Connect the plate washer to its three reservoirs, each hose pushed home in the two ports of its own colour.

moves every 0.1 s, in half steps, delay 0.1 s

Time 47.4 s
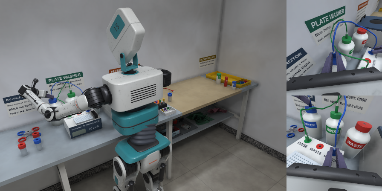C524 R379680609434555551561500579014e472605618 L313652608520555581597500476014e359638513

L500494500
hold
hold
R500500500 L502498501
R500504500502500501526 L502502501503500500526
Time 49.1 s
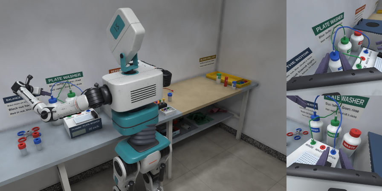C524 R388663602433555551560500580040e475594620 L311640597520555581597500477040e357635507

R551402483495502493500e539432510 L510442443489504504500
R549402495489504488500e552428513 L524448444481506507500
R547406516481508479500 L546456450468510512500e484452481
R542412534477508472500 L563468457456516518500e483438486
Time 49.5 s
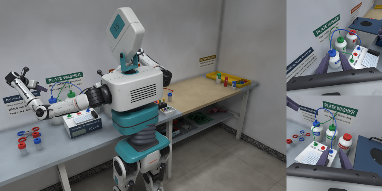C524 R399641599438562549562501578040e484579623 L315627584519565574597502474040e354629502

R536424544474508469500 L572480465449520517500e486428501
R529438546472510468500 L573490470450518515500e490432512
R521454537477508475500 L558494479460514513500e494444513
R513472525486504483500 L539498486472512508500e497456510
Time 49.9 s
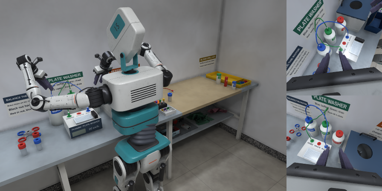C524 R407625609458583538568501574040e496571626 L330623577516589543592502461040e351614501

R507486514494502492500 L521498494486506501500e499474504
L507500498496502499500e500490500
hold
hold
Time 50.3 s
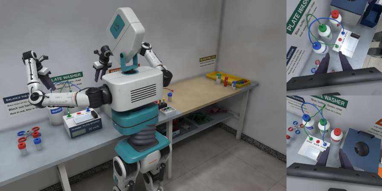C524 R408622611463587534569501573040e498570626 L334623575516593533590500457040e351608502

hold
hold
L499500502
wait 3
B500500498
